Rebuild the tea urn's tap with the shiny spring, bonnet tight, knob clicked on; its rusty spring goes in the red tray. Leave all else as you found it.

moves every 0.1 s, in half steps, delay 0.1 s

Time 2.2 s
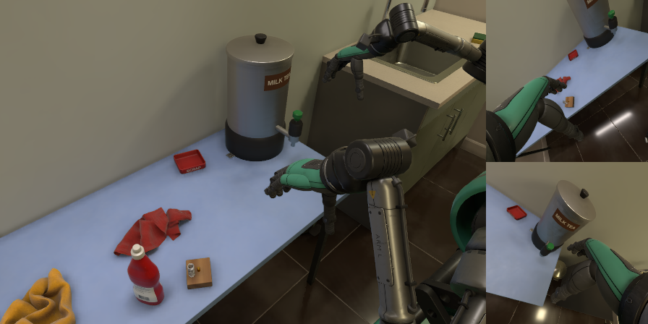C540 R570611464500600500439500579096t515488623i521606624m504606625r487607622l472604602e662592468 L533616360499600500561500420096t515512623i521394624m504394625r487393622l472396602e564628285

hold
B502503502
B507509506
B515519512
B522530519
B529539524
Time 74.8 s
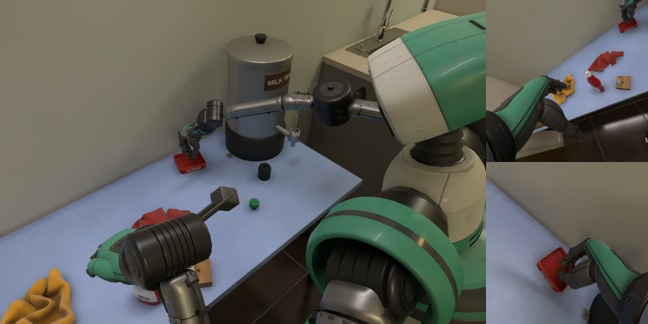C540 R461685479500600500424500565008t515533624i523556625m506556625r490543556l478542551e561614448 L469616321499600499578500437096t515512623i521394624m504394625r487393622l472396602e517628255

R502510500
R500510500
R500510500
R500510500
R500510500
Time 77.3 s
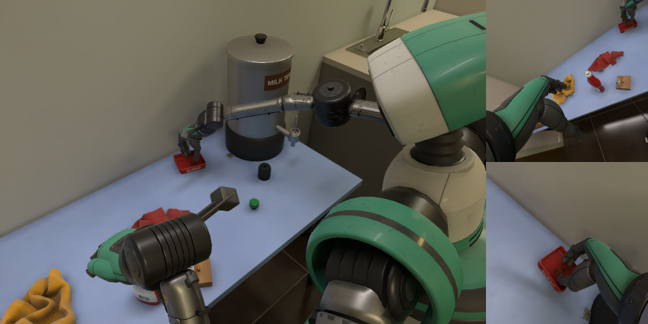C540 R462683478500600500424500565025t515526625i523566626m506567625r490540561l478541555e562612450 L469616321499600499578500437096t515512623i521394624m504394625r487393622l472396602e517628255

R507478444r500500502l500500503
R510488417r500500502l500500502
R511490401r500500502
R512490391500498500500r500500502
R514492389r500500502
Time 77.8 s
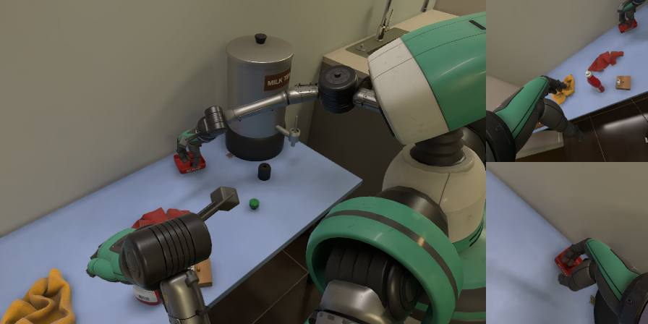C540 R464679458500600500424500565025t515526625i524566626m506567625r490540564l478540559e564605453 L469616321499600499578500437096t515512623i521394624m504394625r487393622l472396602e517628255

R512492389r500500502l501500501
R512492389
R512490389
R512490389
R512492389
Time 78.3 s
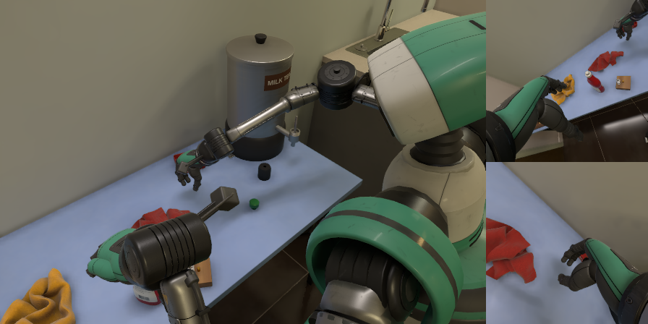C540 R468677430500600500424500565025t515526625i524566626m506567625r490540566l479539560e561602449 L469616321499600499578500437096t515512623i521394624m504394625r487393622l472396602e517628255

R512492389
R512490389
R514490389e472510459
R514492389e476536461
R514494389e478558459
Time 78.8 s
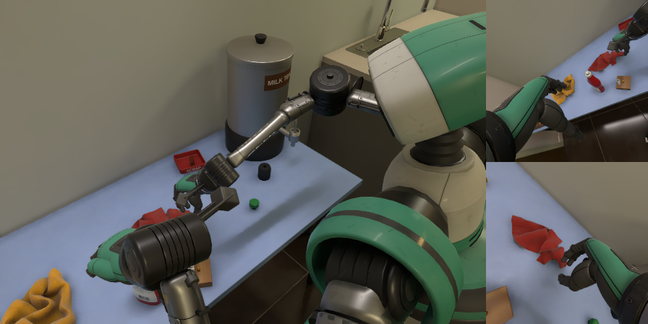C540 R471675403500600501424500565025t515526625i524566626m506567625r490540566l479539560e554604440 L469616321499600499578500437096t515512623i521394624m504394625r487393622l472396602e517628255

R512492391e480568453
R513490393e481568443
R511492399e483554439
R511494409e483528439
R509496431e486510453
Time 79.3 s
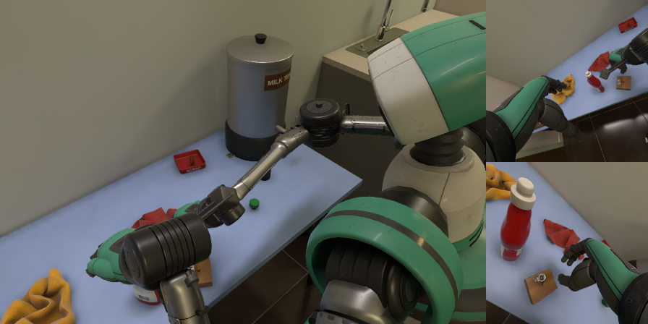C540 R475673377500600500424500565025t515526625i524566626m506567625r490540566l479539560e549617426 L469616321499600499578500437096t515512623i521394624m504394625r487393622l472396602e517628255

R506496456
R503500480
hold
hold
R500514500
R500532502
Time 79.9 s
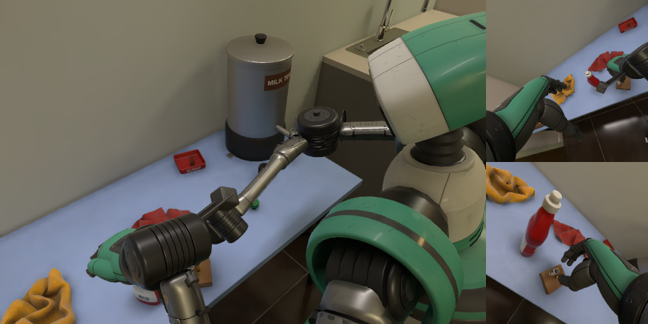C540 R475673371500600500424500565025t515526625i524566626m506567625r490540566l479539560e548618422 L469616321499600499578500437096t515512623i521394624m504394625r487393622l472396602e517628255

R498546502e506532496
R498550502e510544493
R500542502e510538493
R500528502
R500514502
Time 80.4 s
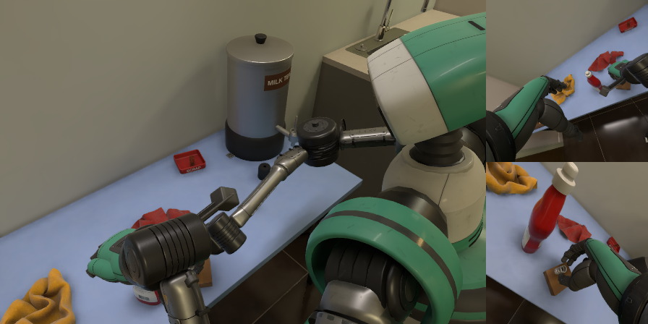C540 R475683371500600500424500564025t515526625i524566626m506567625r490540566l479539560e550625420 L469616321499600499578500437096t515512623i521394624m504394625r487393622l472396602e517628255

hold
hold
hold
R500498498t500506500i500494500m500495500
R500498498498498500500
Ri500494500m500495500
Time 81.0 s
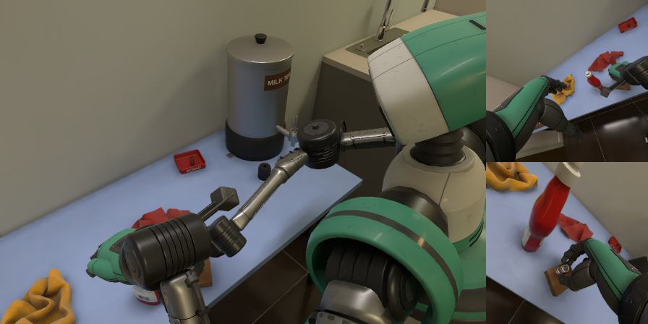C540 R475685371500600500423500564020t515529625i524564626m506565626r490540566l479539560e550625420 L469616321499600499578500437096t515512623i521394624m504394625r487393622l472396602e517628255

R500500500t500505500i500494500m500494500
Rt500505500i500494500m500495500
Rt500503500i500493500m500494500
Rt500500499i499499499m500494499
Rt501506498i499496498m500498499
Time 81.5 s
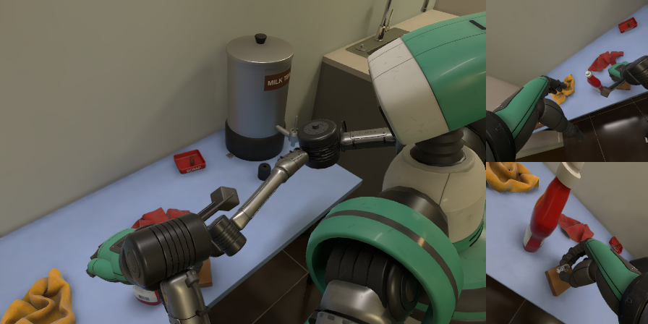C540 R475685371500600499423500564009t514532625i525557627m506557626r490540566l479539560e550625420 L469616321499600499578500437096t515512623i521394624m504394625r487393622l472396602e517628255

Rt502512497i498495498m500498498r500500498l500500498
Rt502513497r500500497
Rt501511497l501500497
Rt501509497i499493497m500497498r500500497
Rm500496498r500500497l501500498
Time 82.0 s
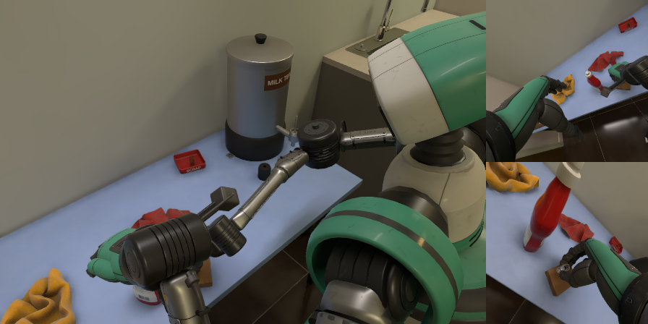C540 R475685371500600499423500564008t515534624i524558626m506558625r490540563l479540557e550626420 L469616321499600499578500437096t515512623i521394624m504394625r487393622l472396602e517628255

R502494500
R502482500i498494498r500500497l500500498
R504466504
R507454512m500497499r500501497l500500498
R518452529500502500500
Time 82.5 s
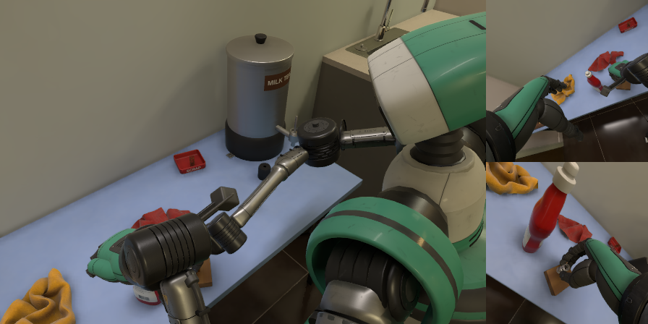C540 R475680372500600499423500564008t514534624i524557626m506557625r490540559l479540554e550623422 L469616321499600499578500437096t515512623i521394624m504394625r487393622l472396602e517628255

R533458550500504500500l500501498
R548462572500506500500
R554460583500506500500t502511497i498492498m499496498r499501499
R559458591500506500500t502512497m499495498l500501499e545464592
R561458593500508498500t503513496r500501499
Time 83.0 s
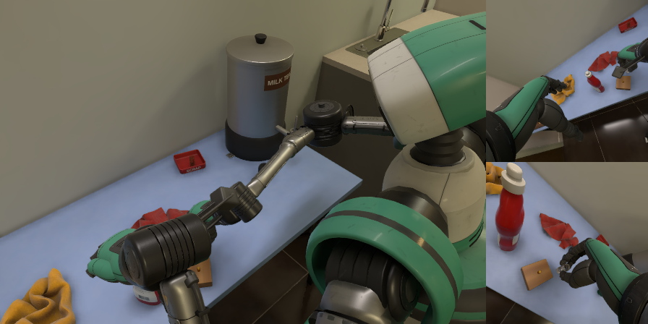C540 R485670387499600499426500567008t514534624i524557626m506557625r490541557l479541552e557618442 L469616321499600499578500437096t515512623i521394624m504394625r487393622l472396602e517628255

R561458593500508498500i498491497m500495498r500501499l500501499
R561458593500508498500
R561458593502506498500r500501499
R561458593502506498500
R561458593500506498500
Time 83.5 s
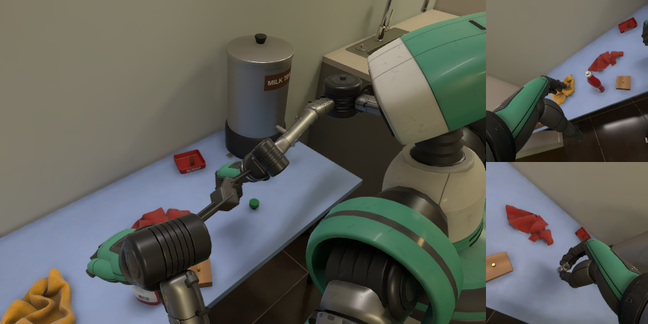C540 R500660410500600499430500571007t515535624i524558626m506557625r490542556l478542551e574611461 L469616321499600500578500437096t515512623i521394624m504394625r487393622l472396602e517628255

R561458593500508498500
R561458593500508500500
R561458591500508500500
R561458591500506498500
R561458591502506498500
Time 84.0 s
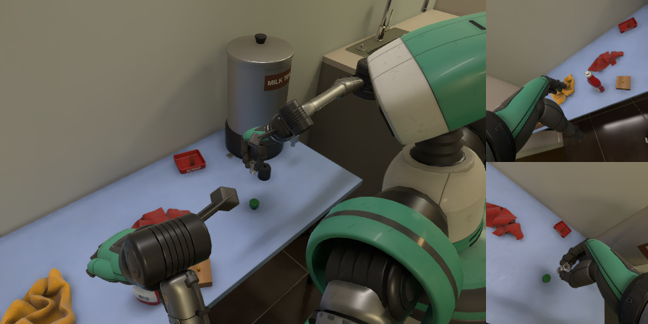C540 R515649433499600499434500576007t515535624i524558626m506557625r490543556l478542551e598605473 L469616321499600500578500437096t515512623i521394624m504394625r487393622l472396602e517628255

R561458591502508500500t502512496
R561458591500508500500
R559458593500508500500
R559458593500506498500
R561458591500506498500
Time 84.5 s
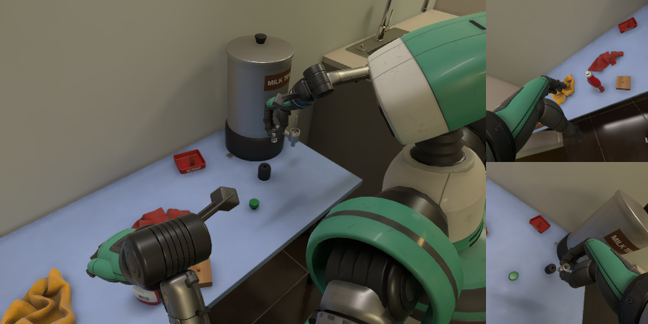C540 R529639457499600499439500579007t515535624i524557626m506557625r490543556l478542551e623602475 L469616321499600499578500437096t515512623i521394624m504394625r487393622l472396602e517628255

R561458591500508500500
R556462583502508500500
R548468574502508500500
R539478560
R533496548500504498500
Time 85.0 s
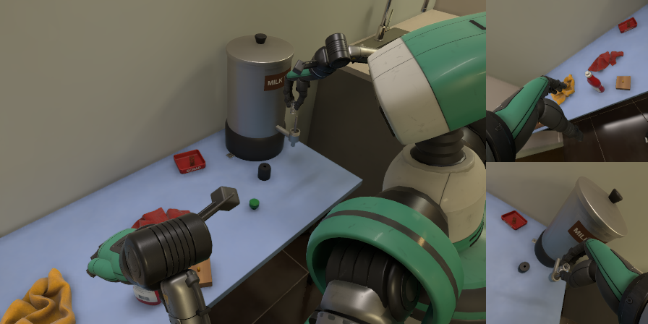C540 R543630478500600500444500583007t515535624i524557626m506557625r490543556l478542551e640600472 L469616321499600499578500437096t515512623i521394624m504394625r487393622l472396602e517628255

R522510535
R511522519
R504520506
R502512500
hold
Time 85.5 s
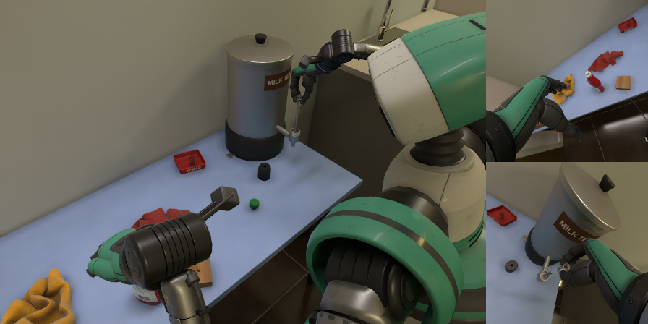C540 R547633484500600500445501583007t515535624i524557626m506557625r490543556l478542551e644601471 L469616321499600499578500437096t515512623i521394624m504394625r487393622l472396602e517628255

R500500498t501511497m500496499
hold
hold
R498502498
R496506494
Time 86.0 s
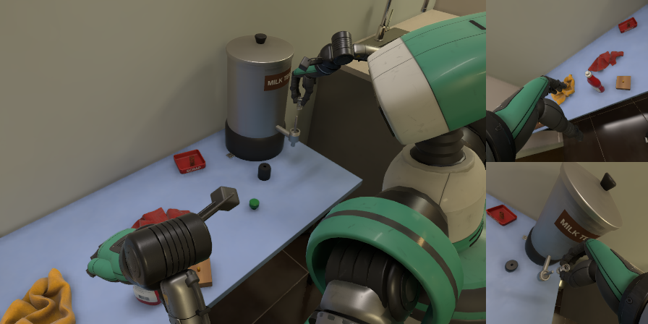C540 R546633483500600500445501584008t514534624i524557626m506557626r490543556l478542551e644601471 L469616321499600499578500437096t515512623i521394624m504394625r487393622l472396602e517628255

R496508492
R496510492
R496510494
R498510496
R498510498
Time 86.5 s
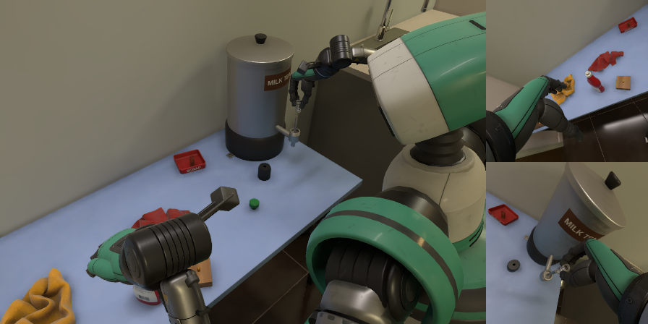C540 R545635482500600500445500584008t514534624i524557626m506557626r490543556l478542551e643602471 L469616321499600499578500437096t515512623i521394624m504394625r487393622l472396602e517628255

R500512498
R500512498
R500512502
R500510504
R500510506
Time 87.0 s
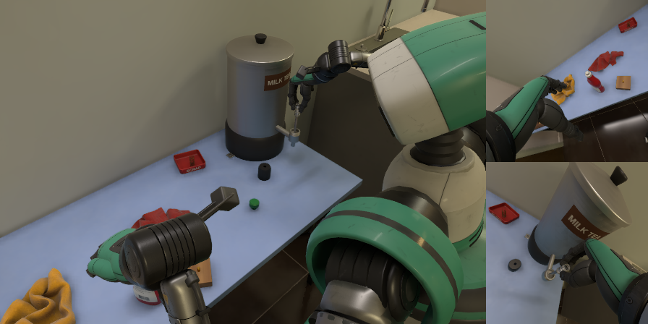C540 R545638482500600500445501584008t514534624i524557626m506557626r490543556l478542551e644602471 L469616321499600499578500437096t515512623i521394624m504394625r487393622l472396602e517628255

R502510504t503512497m500496498
R502512502
R500510500
R500506500
hold
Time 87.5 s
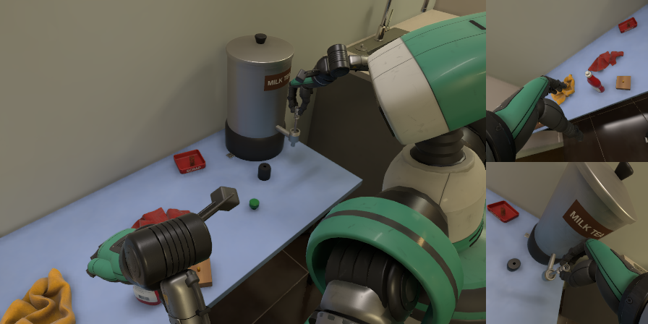C540 R545641482500600500445501583008t514534625i524557626m506557625r490543556l478542551e644603471 L469616321499600499578500437096t515512623i521394624m504394625r487393622l472396602e517628255

hold
hold
R500512500
R502526498
R502540498
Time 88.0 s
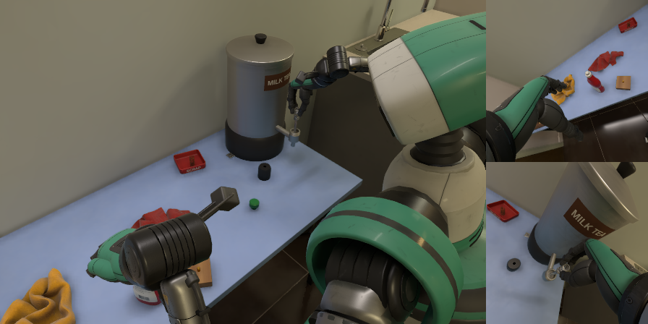C540 R545644482501600500445501584008t514534625i524557626m506557625r490543556l478542551e644603471 L469616321499600499578500437096t515512623i521394624m504394625r487393622l472396602e517628255

R502544498
R502544498
R502540498500500502500
R502530500
R502520500
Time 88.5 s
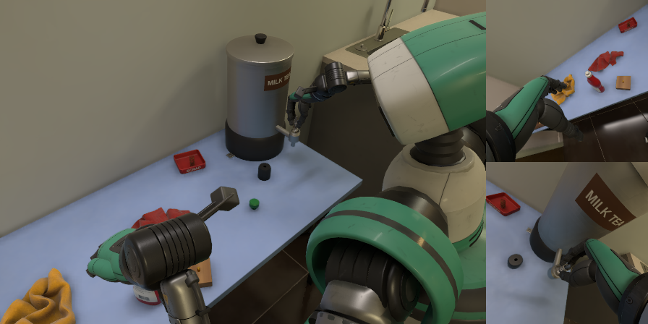C540 R546654482500600500445500583008t514534625i524557626m506557625r490543556l478542551e646605470 L469616321499600499578500437096t515512623i521394624m504394625r487393622l472396602e517628255

R500510500
hold
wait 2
Rt501506498i499495498m500498499
R502502500500502498500t500501500i500500501m500500501
Rt500499500i500501500m500501500
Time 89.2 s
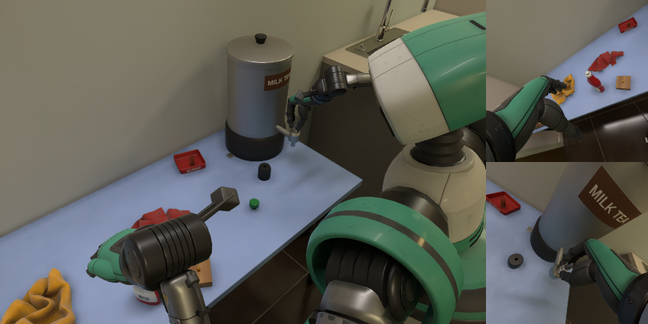C540 R546655482500600500445500584009t514534625i525558627m506557626r490543556l478542551e645605470 L469616321499600499578500437096t515512623i521394624m504394625r487393622l472396602e517628255

R500502500t500498500i500502500m500502500
Rt500498500i499502499m500502499
R500498500t500498500i500503500m500503500
R500484500t501493500i499509499m500508500r500500503l501498502
R500466500500498502500t501488499i500513499m500513500r500499504l501498503
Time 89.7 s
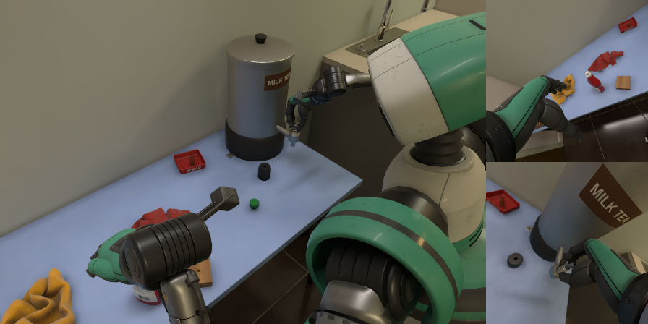C540 R546654482500600500446500584017t514530625i524562626m506561625r490543556l478541552e645605470 L469616321499600499578500437096t515512623i521394624m504394625r487393622l472396602e517628255

R502444498t501485499i500516499m500517500r500498507l501498506
R500428498t500485500i500515500m500516500
R496438496500498500500t500491500r500500504
R488462493500496500500r500500502l500500502
R475498487500490500500r500500502l500500502
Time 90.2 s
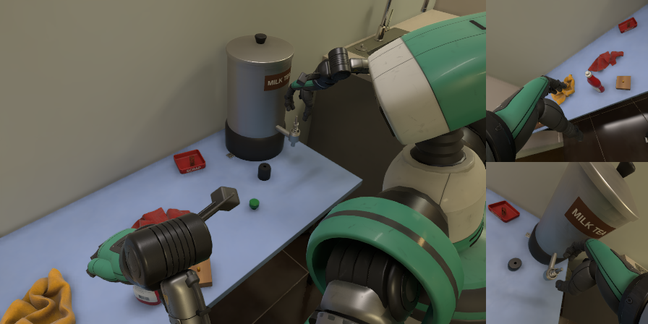C540 R545641481499600500444500583054t515512624i524581626m506581625r490541564l479539558e644603471 L469616321499600499578500437096t515512623i521394624m504394625r487393622l472396602e517628255

R463526480500484500500
R450552470500476500500r500500502
R440564465500472500500r500499501
R438566463500468500500
R446562467500468500500
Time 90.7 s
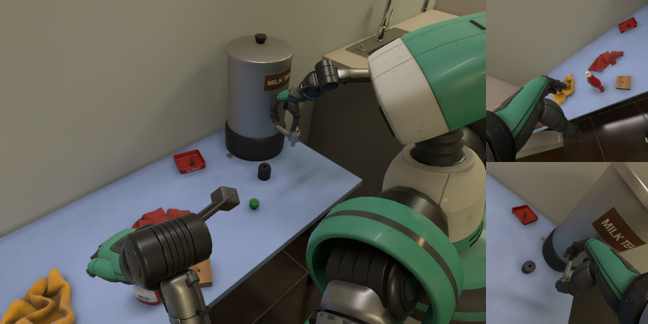C540 R533653474500600500428500570054t515512624i524581626m506582625r490540566l479539559e635607473 L469616321499600499578500437096t515512623i521394624m504394625r487393622l472396602e517628255

R457558474500472502500e470514506
R465558480500478502500
R471570483500484502500
R475580485500486500500
R486574491500490500500
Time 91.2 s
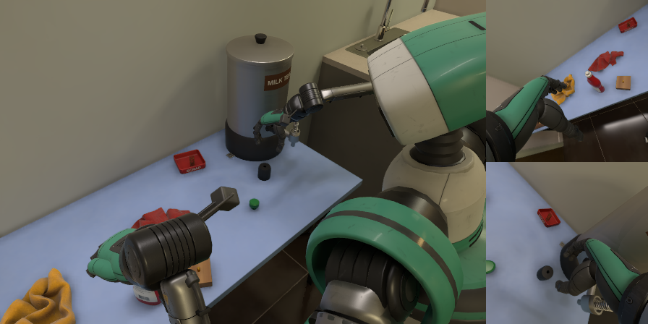C540 R524670469500600499417500555054t515512624i524581626m506582625r490540566l479539559e628613474 L469616321499600499578500437096t515512623i521394624m504394625r487393622l472396602e517628255

R494550496500492502500
R500526500
hold
hold
hold
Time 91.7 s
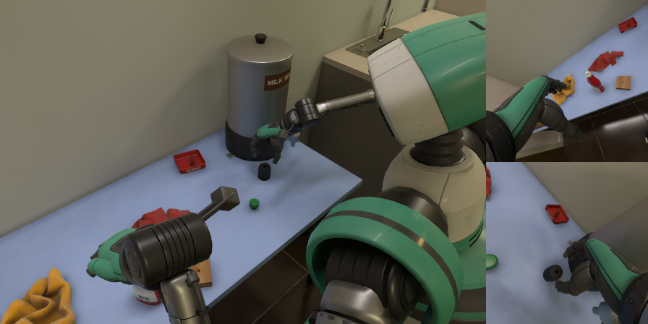C540 R523677468499600499415500552054t515512624i524581626m506582625r490540566l479539559e627615474 L469616321499600499578500437096t515512623i521394624m504394625r487393622l472396602e517628255

R500516500502500498500
R502532500
R502548498
R502548498
R502542498
R500528502
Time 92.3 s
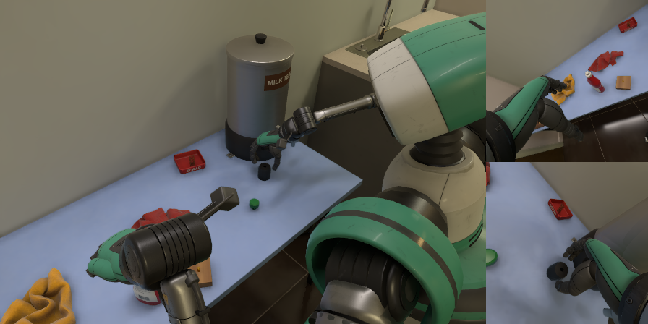C540 R523686468500600500415500552054t515512624i524581626m506582625r490540566l479539559e626619473 L469616321499600499578500437096t515512623i521394624m504394625r487393622l472396602e517628255

R500514500
hold
hold
hold
Rt500505500i500495500m500495500
R500500500500498500500
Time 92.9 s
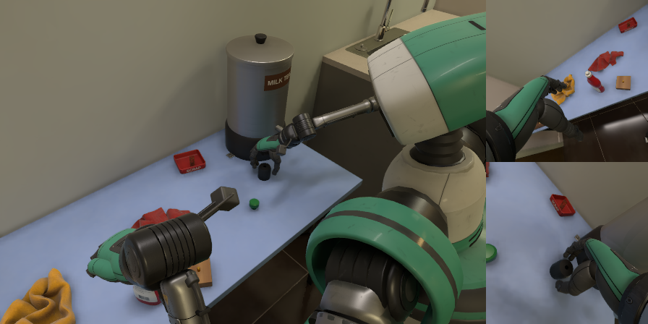C540 R523689468500600500415500552053t515513624i524581626m506581625r490540566l479539559e626619473 L469616321499600499578500437096t515512623i521394624m504394625r487393622l472396602e517628255

Rt500505500i500495500m500495500
Rt500504500i500494500m500495500
Rt500504500i500494500m500495500
Rt500504500i500494500m500495500
Rt500504500i500498500m500495500
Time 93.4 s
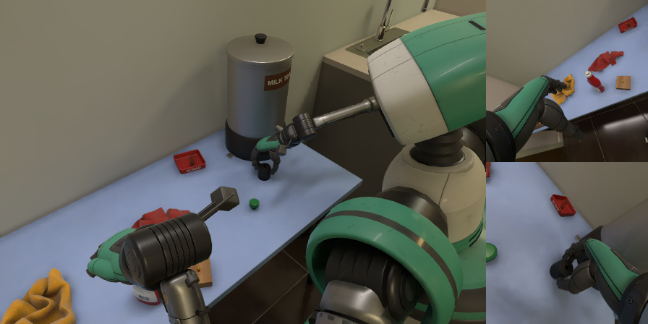C540 R523689468500600500414500551039t515519624i524572626m506573625r490540566l479539559e626619473 L469616321499600499578500437096t515512623i521394624m504394625r487393622l472396602e517628255

Rt500499500m500495500
Rt500503499i500496499m500499499
Rt501509498i499493498m500497498r500501498l500500499
Rt501512498m500497498r500500497l501500497
hold
Rr500500497
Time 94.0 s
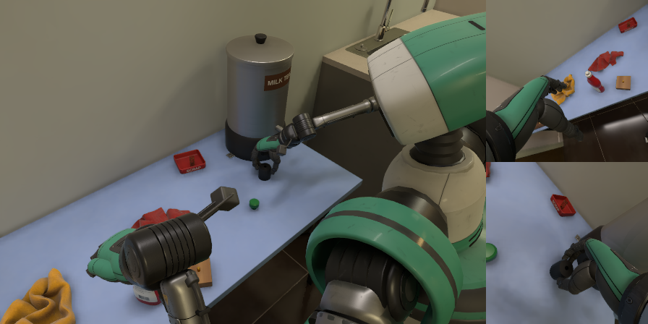C540 R523689468500600500414500551036t515519624i524571625m506571625r490540564l479539557e626619473 L469616321499600499578500437096t515512623i521394624m504394625r487393622l472396602e517628255

Ri499494499m500496499r500500497l500500498
Rt501511498l500500498
R500492500t501512498r500500497l500500498
R500480500500502500500i499493499l500501498
R500456500500506500500r500501497l500501498
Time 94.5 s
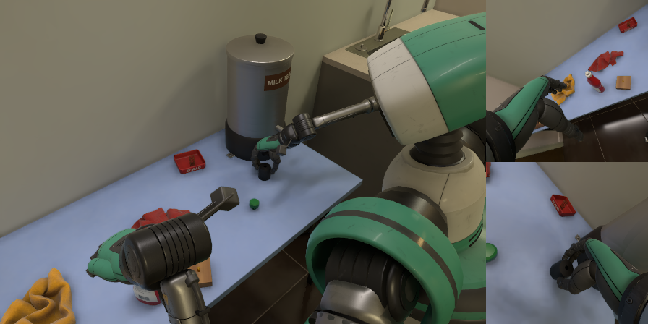C540 R523688468500600500414500551036t515520624i524571625m506571625r491540560l479539554e626619473 L469616321499600499578500437096t515512623i521394624m504394625r487393622l472396602e517628255

R500432500500510500500t501512498m500495499l500501498
R500410498500510500500l500501498
R500398500500512500500t501513498r499501498
R502392500500512498500t501514497i499492498m500494498l500501499e498462506
R504392500500514498500r499501499
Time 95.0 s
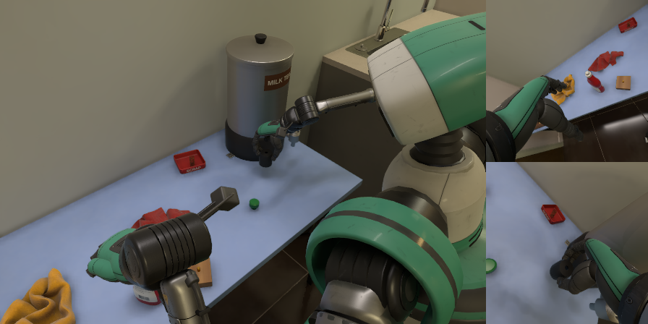C540 R523669468500600500419500559036t515520624i524571626m506571625r490541557l478541551e627612474 L469616321499600499578500437096t515512623i521394624m504394625r487393622l472396602e517628255

R508390500500516500500r500502499
R512392499500518500500
R518394501500518500500
R524400503500516500500
R532416504500514498500
